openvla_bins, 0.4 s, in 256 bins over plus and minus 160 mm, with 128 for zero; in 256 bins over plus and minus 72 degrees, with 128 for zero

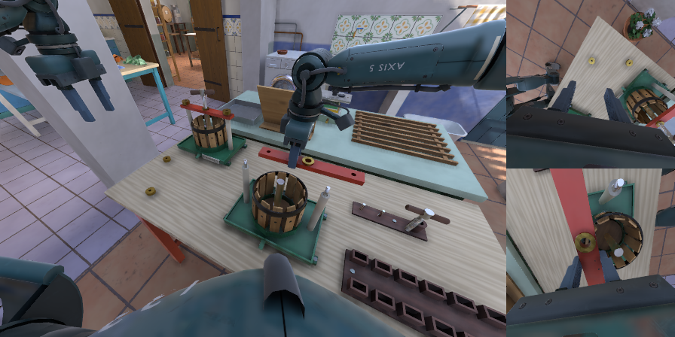R 110 -26 448, 0 74 68, -42 62 -67, 33. L -386 -144 421, -1 74 67, 12 -66 74, 53. Base. Head 7 43. Camera 509, 0 -73 -68

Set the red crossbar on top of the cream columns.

84 128 101 128 131 131 1 128 128 128 128 128 128 123 128 128 128 128 128
